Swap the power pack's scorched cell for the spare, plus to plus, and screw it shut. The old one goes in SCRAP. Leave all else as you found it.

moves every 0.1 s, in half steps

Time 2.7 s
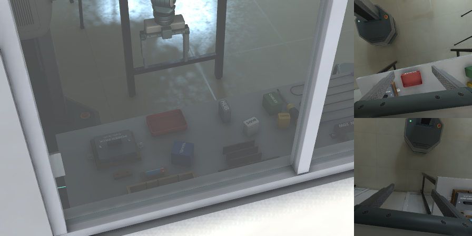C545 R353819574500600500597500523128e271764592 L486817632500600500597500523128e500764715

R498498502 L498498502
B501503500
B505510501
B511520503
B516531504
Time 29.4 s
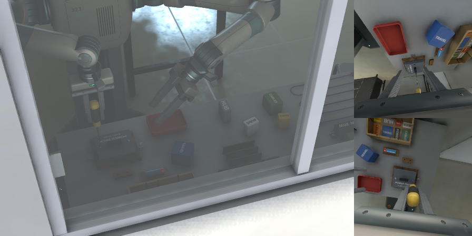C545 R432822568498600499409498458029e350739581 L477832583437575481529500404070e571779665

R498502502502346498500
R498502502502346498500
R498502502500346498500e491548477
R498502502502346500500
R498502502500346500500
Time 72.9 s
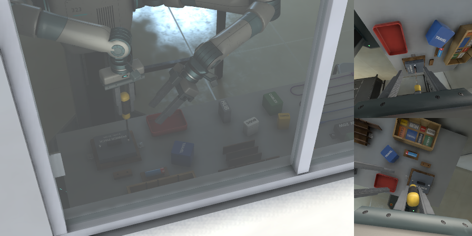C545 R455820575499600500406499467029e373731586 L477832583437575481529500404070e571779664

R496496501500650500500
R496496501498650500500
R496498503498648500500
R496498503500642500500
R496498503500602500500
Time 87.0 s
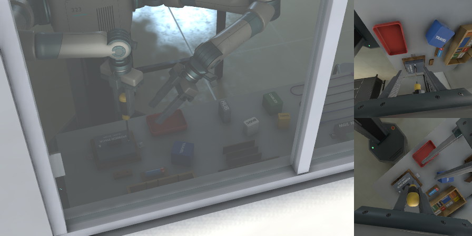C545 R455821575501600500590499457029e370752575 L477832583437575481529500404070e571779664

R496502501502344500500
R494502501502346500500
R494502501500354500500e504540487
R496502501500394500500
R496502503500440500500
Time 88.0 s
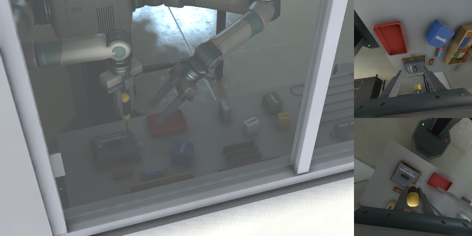C545 R455821575500600501578499563029e370760572 L477832583437575481529500404070e571779664

R498502500500518500500
R498496500
R496490503500510500500
R496476501500504498500
R492466501501504492500 L496496501
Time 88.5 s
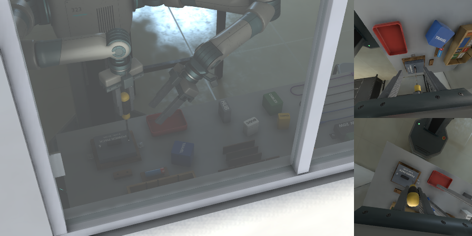C545 R455819575501600501583499556029e370759572 L477832583436575481529500404070e571779664

R484466500505508481500 L488490500
R476476500510514470500e412520491 L477482495
R467486497516518457500e383540489 L456468488
R463492493519520451500 L437456483
R459496494522520446500 L420444479
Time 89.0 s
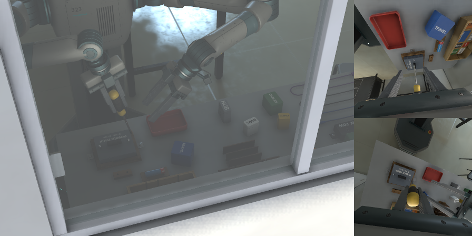C545 R450816574526596508585473546029e352764571 L470827581437575481529500404070e568777660

R459496494524520446500 L414438476
R459496496527520448500 L410434477e450454435
R461494496527520450500 L412438477498502500500e446454435
R465494497524516456500 L416450478e449460441
R469492496521512463500 L422468479e451472445
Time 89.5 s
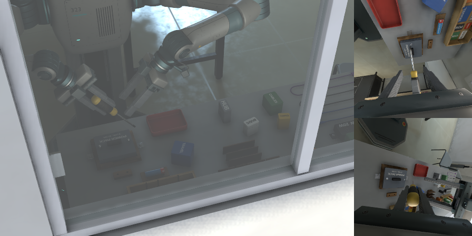C545 R443815573557580518575440528029e323781574 L454816576437575481528500404070e559767648

R478494499516508473500 L435492483
R486496498512506482500 L446512488
L460524490
L469526493
L479520497
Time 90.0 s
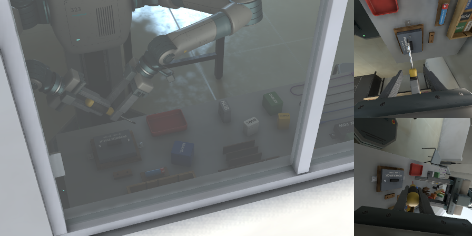C545 R440815572568571521568429520029e314788577 L443818573437575481528500404070e552766639

L486514498
hold
L496502503500500500460
L500500502500500500460
L500498502500500500460
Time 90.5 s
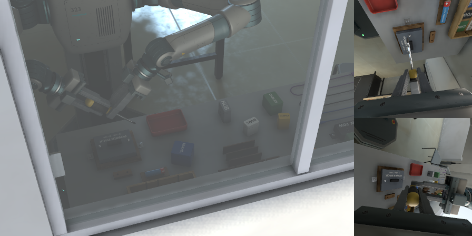C545 R440815572568571521568429520029e314788577 L441820572436575481528500404027e551767638

L500498502500500500471
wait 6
R501496506 L503498504
R503496506
hold
hold
hold
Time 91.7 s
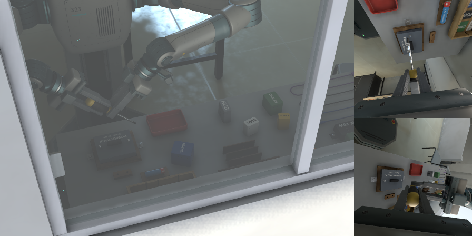C545 R440815572568571521568429520029e314788577 L442820573436575481528500404027e551767638

R499498504500500498500
hold
R501498504500500498531
hold
hold
hold
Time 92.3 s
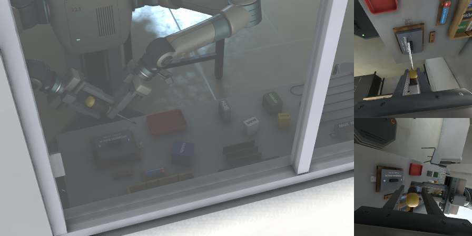C545 R440815573568570521567429520060e314788577 L442820573436575481528500404027e551767638

R494494501
R488488498
R475472494
R458456490
R443438486 L507498503
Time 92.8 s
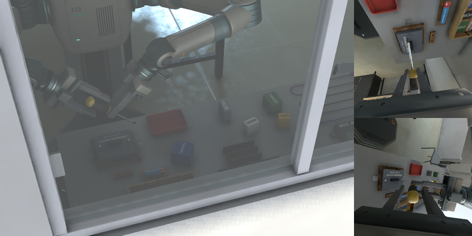C545 R437811572568570521567429520060e311787578 L442820572436575481528500404027e551767638

R433428484e463472522 L519498507
R428422480e465468521 L543498514500498500500e526506528
R426420481e467468521 L572500524502496500500e544508550
R429420482500500502500 L600502532508492497500
R431424484 L619506539514486496500
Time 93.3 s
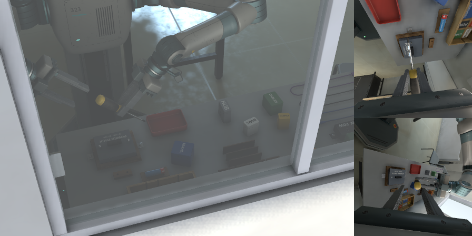C545 R422796567568570521567429520060e303781583 L451820575437575481530501405027e557768645

R439432485 L631510541521478493500e554504579
R447442486 L638512544527472490500e551498581
R458454490 L640514544530468487500e542492577
R471468492 L642514546530464487500e538492577
R481480497 L642516546530462485500e536494578
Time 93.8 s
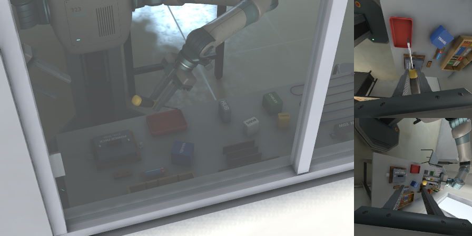C545 R411785564568570521568429520060e300777586 L479823584445582483548515414027e568768663

R492490499 L644516545530462485500e531496572
L644516545528460486500e526498569
L644516545528460486500e524500567
L644516545526460484500e522502564
L644514545526460484500e519504560
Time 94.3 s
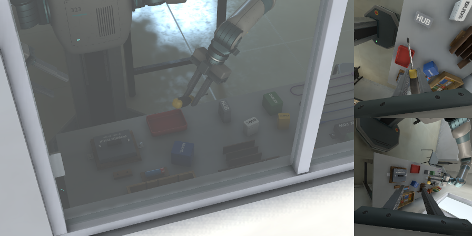C545 R410784563568571521568429520060e299777586 L509826593458590487572525435027e574768679

L644514545524458484500e517506558
L644514545524458482500e514506553
L644516545522456483500e511506549
L644514543519456481500e508504543
L644514543519456481500
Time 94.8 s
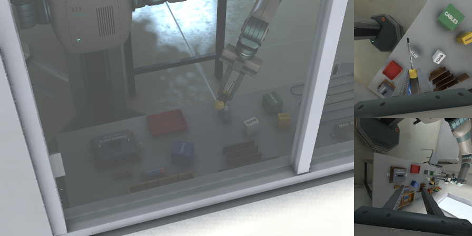C545 R410784563568571521568429520060e299777586 L536830602469595491588525461027e577769692

L644512543517456481500
L644512543515456482500
L646514545515456482500e506510527
R498498502 L646514545513456480500e504504526
L646512545513454480500
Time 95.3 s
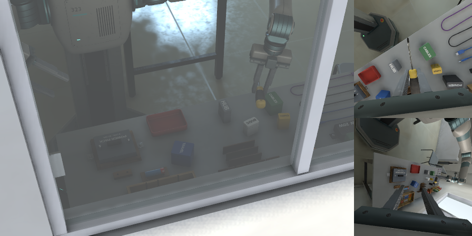C545 R411784563568571521568429520060e300777586 L568833612484599495599516496027e579772700

L642514544511456478500
L635516541509456478500
L618528535507462481500
L593542529506470485500
L563562519504480489500
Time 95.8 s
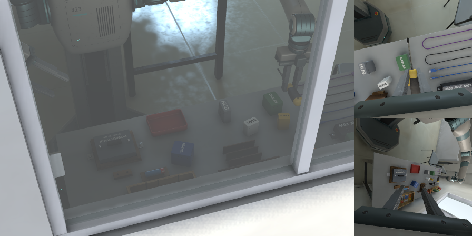C545 R411784564568571521568429520060e300777586 L593837619496600499597504523027e580775704

L534576511e502516498
L515580506e501516496
L504574501e501514494
L500558502
L498540500
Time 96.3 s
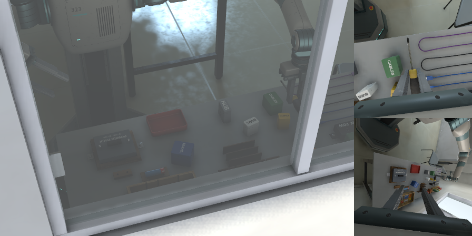C545 R411784564568571521568429520060e300777586 L599854621500600501596500529027e580778703

L496522501
L496510501
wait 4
L498496502
R496498501
L496494503
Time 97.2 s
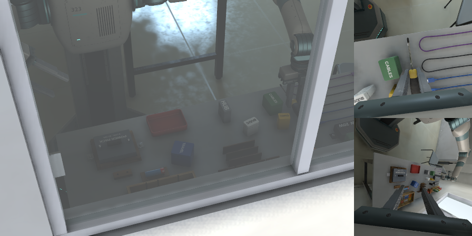C545 R410784563568571521568429520060e299777586 L599858621500600501596500529027e580779703

hold
hold
hold
L498500500
L498506500
L498514500
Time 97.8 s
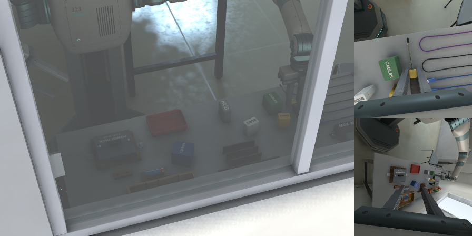C545 R410784563568571521568429520060e299777586 L599858621500600500596500529027e580779703

L496522503498498498500
L496524503
R496498503 L498522502
L498516502
L498510502
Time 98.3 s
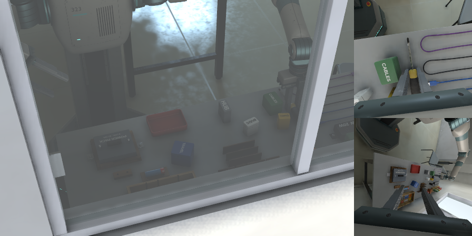C545 R410784563568571521568429520060e299777586 L599863621500600500595500530027e580781704

hold
L498500500500500500510
L498500500500500500506
hold
hold
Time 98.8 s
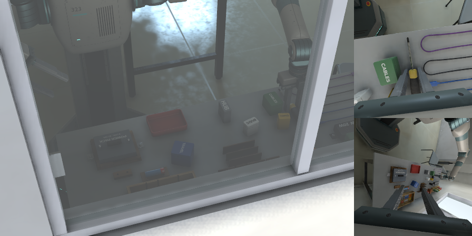C545 R410784563568571521568429520060e299777586 L599864621500600500595500530033e580781703

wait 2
L498494502
L498484502
L498468502
L498440502
L496414501
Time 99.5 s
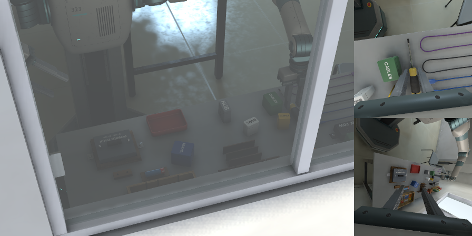C545 R410784563568571521568429520060e299777586 L599858621500600499595500530033e580780704

L490400498500502500500e496468499
L477400495500506500504
L454418487500514500500
L426442479502522500500
L399468471502530500500
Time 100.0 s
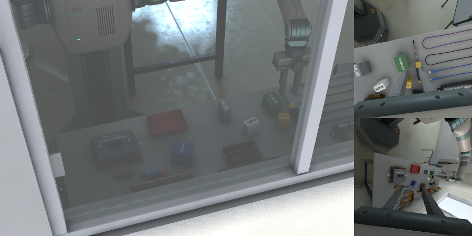C545 R410784563568571521568429520060e299777586 L591841618501600499598500522037e580775704

L378484466502534500500e494480460
L367494461500538502500e492474457
L361498460500540502500
L359500460500540502500
L359502460500540502500
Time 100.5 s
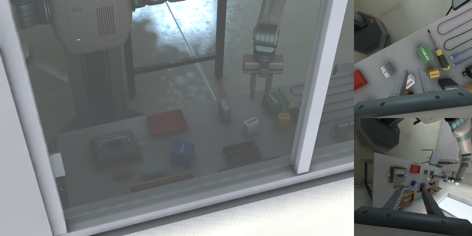C545 R410784563568571521568429520060e299777586 L564840610501600500600499495037e578770695

L361502460500540502500e481474424
L361502460498540502500e476472419
L358502458498540502500e471470413
L359502460500540502500
L361500460500540502500
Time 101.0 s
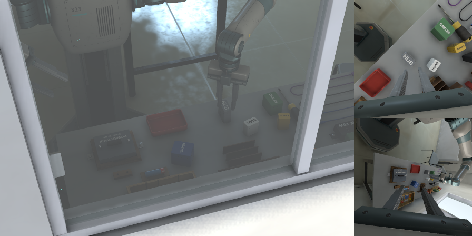C545 R410784563568571521568429520060e299777586 L535841600500600500594500467037e573765678

L361500460500540502500
L361502460498540502500e448480396
L361502460498540500500e440478394
L361502460498540500500e434480393
L361502460500540500500e427486391
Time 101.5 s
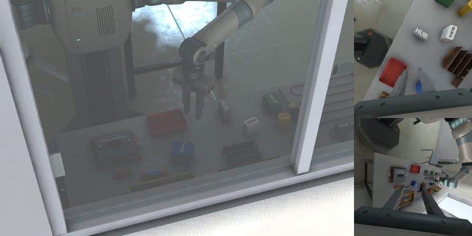C545 R410784563568571521568429520060e299777586 L506842591501600500581499441037e563760657

L360500458500540502500e422490394
L360502458500540502500e416492397
L361502460500540502500e410496400
L363500460498540502500e405496405
L363502460498540502500
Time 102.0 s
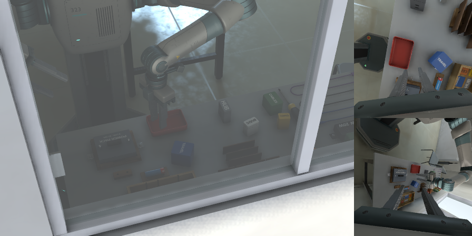C545 R410784563568571521568429520060e299777586 L478842582500600500561500421037e545758636

L363502460498540502500
L365502461498540500500
L369500463498538500500e392510425
L384500467498534500500e400510438
L401500472498528502500e416510452
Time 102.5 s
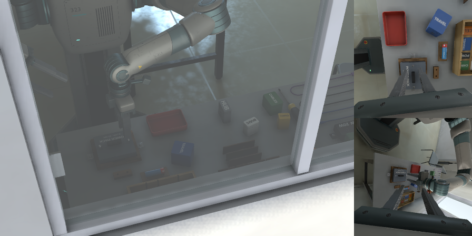C545 R410784563568571521568429520060e299777586 L451843574500600500537500407037e524759619

L429500482498522502500
L454500489500514502500
L477500495
hold
L498498500
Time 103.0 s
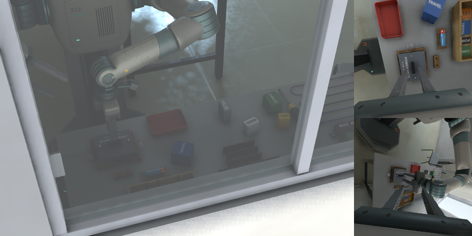C545 R410784563568571521568429520060e299777586 L443843571500600500530501404037e515760614

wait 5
L505500503
hold
hold
hold
hold
L502504502
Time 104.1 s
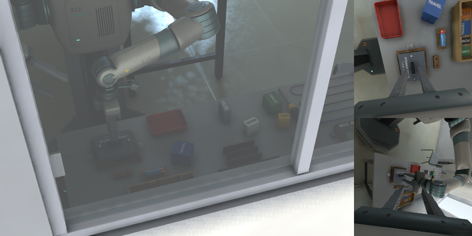C545 R410784563568571521568429520060e299777586 L443843571500600500530500404037e515760614

L502514502
L503530504498502500500
L501542504
L503546504
L503542504
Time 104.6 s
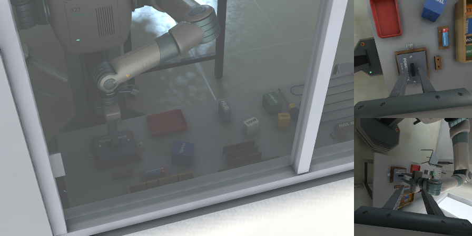C545 R410784563568571521568429520060e299777586 L443850571499600500529500404037e516764614

L503532504500500498500
L501522504
hold
L500504502
hold
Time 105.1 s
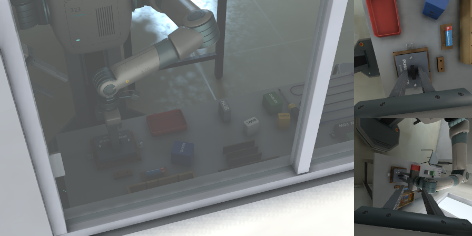C545 R410784563568570521568429520060e299777586 L443854571500600500529500404037e515767613

L502498502500500500464
hold
hold
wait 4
L500496502
L500492502
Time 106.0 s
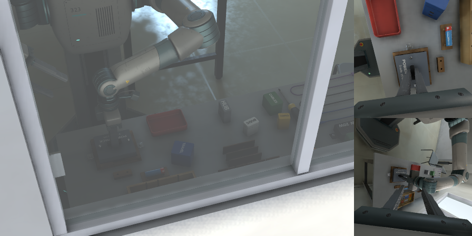C545 R410784563568571521568429520060e299777586 L443854571500600500529500404013e515767613

L500486502e498490502
L500482502
L501476504
L501472504
L502468502
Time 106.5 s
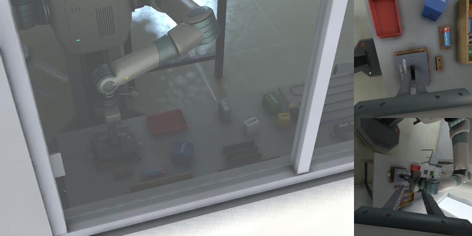C545 R410784563568570521568429520060e299777586 L443850571500600500529500404013e515764613

L502468502
L502474502
L501482504
hold
L500494502
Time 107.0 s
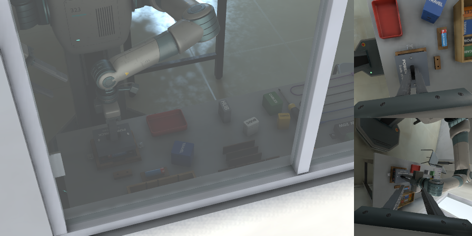C545 R410784563568570521568429520060e299777586 L443847571500600500529500404013e515762614

hold
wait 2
L499498492
L493498479
L483498456
L476500433e450516477
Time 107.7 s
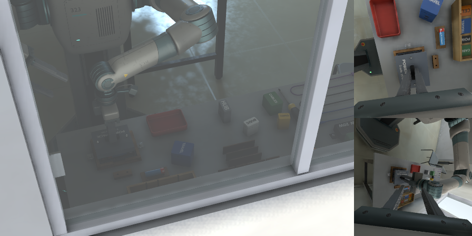C545 R410784563568571521568429520060e299777586 L442846568500600500529500404013e513763613

L469500416498500500500e435522471
L466498404e423526469
L465498400e415528470
L465498400
L465498400
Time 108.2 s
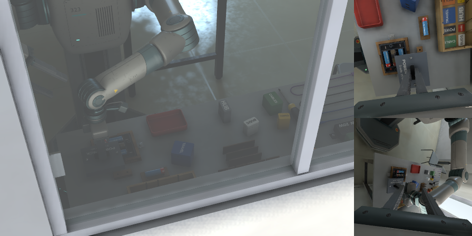C545 R410784563568571521568429520060e299777586 L435847549500600501529501404013e497768606

L465500402
L469506414
L473514429
L483524454
L492532473
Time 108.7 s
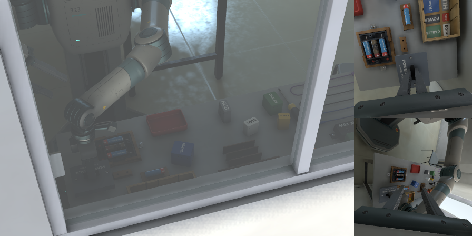C545 R410784563568571521568429520060e299777586 L429849531500600500529500404013e477776602

L498538488
L499540496
L500536500
L500530502
L501520504
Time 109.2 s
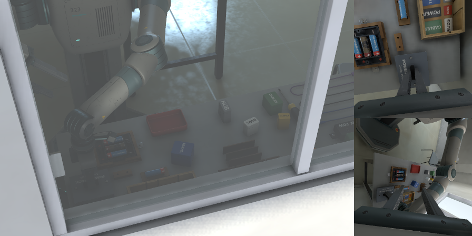C545 R410784563568571521568429520060e299777586 L429857529500600500529499404013e475782602

L501512504
L503506504e492504501
L503502504500500502523
hold
hold
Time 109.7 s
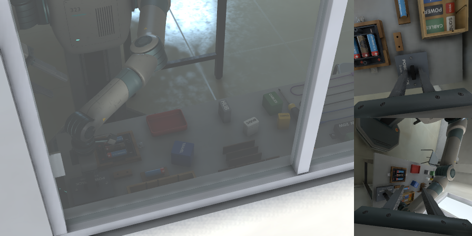C545 R410784563568570521568429520060e299777586 L429859529500600500529500404036e475782602

hold
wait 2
L501496504
L503484504
L503468504
L503442506
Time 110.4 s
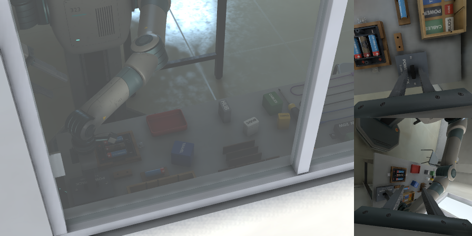C545 R410784563568570521568429520060e299777586 L429856529500600500529500404036e475781602

L504422514500500500484
L513422534
L524438563e573442513
L536462596e608442520
L544482619500500500500e623448528
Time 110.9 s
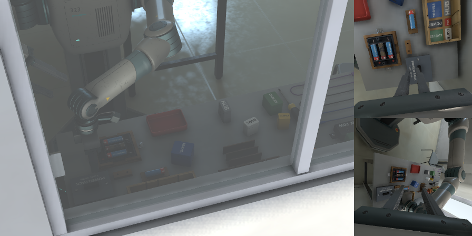C545 R410784563568570521568429520060e299777586 L432844540500600499529499404020e486770604

L548494634e626458534
R502500502500502500530 L549502636e614468536
R505512503507508503500 L545508627
R511530504519520505500 L539518612
R519562505538538509500 L531524586
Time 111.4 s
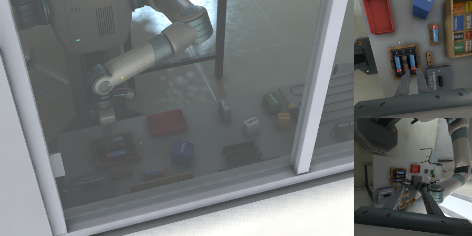C545 R411787564568570521570429511060e299777586 L441845565500600498529498404020e510762612

R527590506556556512500e487524506 L524526563
R533614507571570516500 L514524540
R538624509580576519500 L508516525
R540630510584580518500 L504510514
R540630510584580518500
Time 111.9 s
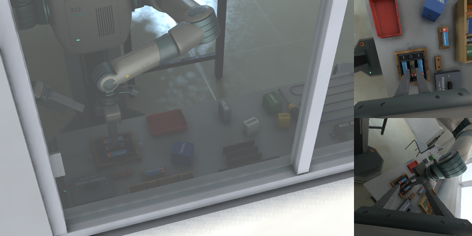C545 R418811564570568522565450443090e297784587 L443850571500600499529499404020e516764614

R540630510582576518500e503536495
R542626512578572519500
R548614513567560516500
R555602516552546512500
R561588519533530507500
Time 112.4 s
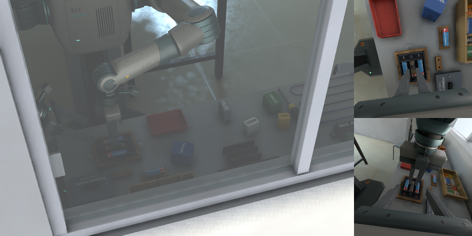C545 R428835567573565523534495406090e300791585 L443850571500600500529500404020e516764614

R568576522
R570564524
R570558524e554522470
R562550521e552514472
R551542519e547514477
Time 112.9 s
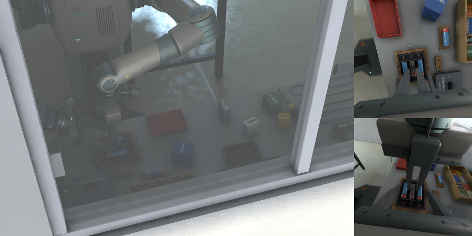C545 R441849571573565523530500405090e310796579 L443850571500600500529500404020e515764613

R536530513
R526518508
R515510506
hold
hold
